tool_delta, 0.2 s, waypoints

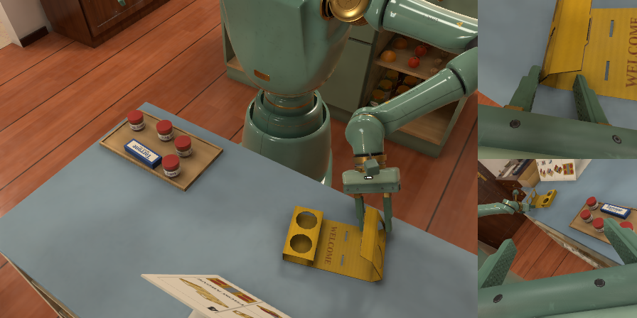R -268 474 1029, 40 34 -85, -89 36 -27, 110. L 261 762 490, 7 70 -71, -89 37 27, 42. Base. Camera 1568, -3 74 67, 100 4 0

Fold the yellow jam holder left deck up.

R500501501500500500500 L498499503486499490501 B500500500
